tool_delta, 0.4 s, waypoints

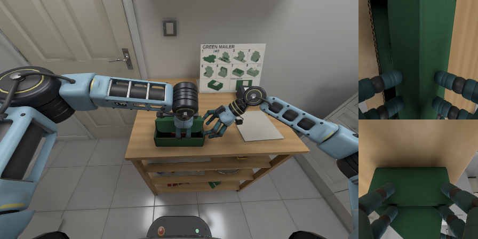R 125 427 347, -63 78 0, 0 0 -100, 60, tips 19 -38 131, 19 38 131, -19 38 131, -19 -38 131. L 15 392 339, 0 91 42, 0 -42 91, 33, tips 19 25 109, 19 -25 109, -19 -25 109, -19 25 109. Base. Head 0 47. Camera 501, 0 73 68, 100 0 0

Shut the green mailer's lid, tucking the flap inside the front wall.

R506500507500502500501t500500500i500500500m500508501r500496500 L500490518479500500499t500501500i500501500m500501500r500500501 B500500500 E501500
